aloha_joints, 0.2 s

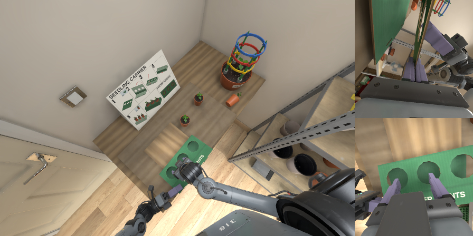R joints -21 15 -45 110 30 -66 -4, 256 -64 107, 27 10 -96, 36 -93 0, 77. L joints 10 29 -96 66 20 54 -55, 165 -16 98, 11 -99 5, 19 7 98, 7. Torso joints 772. Base. Head -28 69. Camera 210 -26 959, 32 -17 -93, -46 -89 0
[0.181, 0.500, -1.674, 1.149, 0.347, 0.935, -0.964, 0.07, -0.371, 0.270, -0.789, 1.919, 0.528, -1.156, -0.078, 0.82, 0.772, 0.000, 0.000, 0.000, -0.482, 1.198]

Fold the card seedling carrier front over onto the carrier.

[0.181, 0.500, -1.674, 1.148, 0.346, 0.934, -0.963, 0.00, -0.370, 0.178, -0.682, 1.747, 0.368, -1.048, -0.037, 0.82, 0.772, 0.000, 0.000, 0.000, -0.481, 1.198]
